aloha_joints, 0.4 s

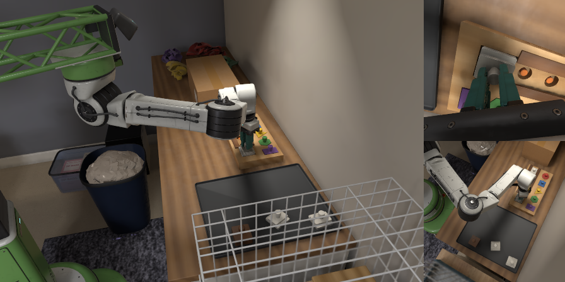R joints 50 87 -108 111 81 -75 53, 830 -28 72, 0 0 -100, -17 98 0, 18. Torso joints 412. Base. Camera 213 -928 852, 38 73 -57, 86 -50 -7
[0.879, 1.524, -1.877, 1.942, 1.410, -1.302, 0.917, 0.20, 0.412, 0.000, 0.000, 0.000]

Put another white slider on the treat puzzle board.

[0.877, 1.510, -1.889, 1.934, 1.393, -1.295, 0.916, 0.00, 0.412, 0.000, 0.000, 0.000]
